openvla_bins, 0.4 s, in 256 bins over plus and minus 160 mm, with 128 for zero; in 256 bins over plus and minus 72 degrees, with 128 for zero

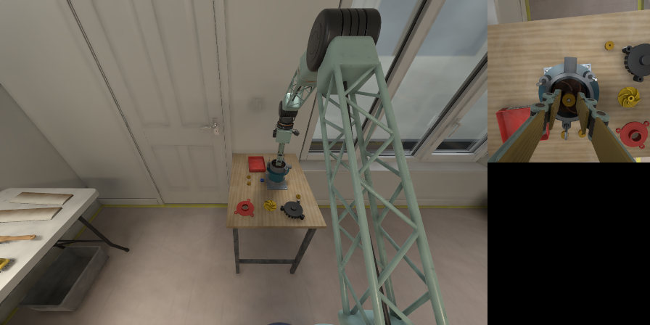R 232 -15 1063, 0 79 61, -23 60 -77, 34. Base. Camera 830, 0 -79 -61

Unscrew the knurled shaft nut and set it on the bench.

128 128 128 128 128 128 22 128 128 128
